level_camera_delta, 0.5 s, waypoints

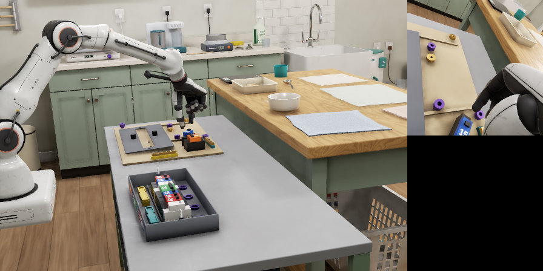R -92 504 1985, -1 100 0, 44 1 90, 31, tips 21 30 176, 21 103 178, 9 62 105, -14 57 94, -30 55 85. Base. Camera 605, -1 27 96, 100 5 0

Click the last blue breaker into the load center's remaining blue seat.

R501500498501500500499t500500500i500500500m499500500r500500500l500500499 B500500500
